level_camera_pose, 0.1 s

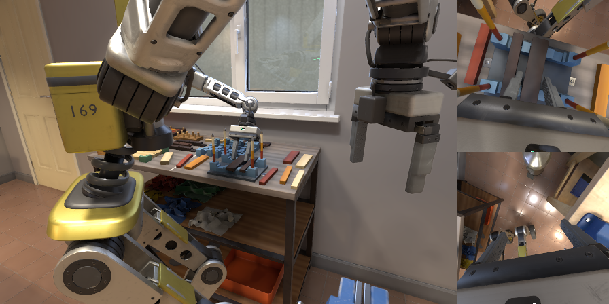R 235 171 389, 0 100 0, 21 0 -98, 110. L 31 356 954, -22 87 -44, -90 0 44, 42. Base. Camera 402, -1 33 94, 100 4 0
R559543347500600500521500402110 L508589489478587456410500544042 B500500500

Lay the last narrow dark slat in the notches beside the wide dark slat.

L508589489478587456410500544048
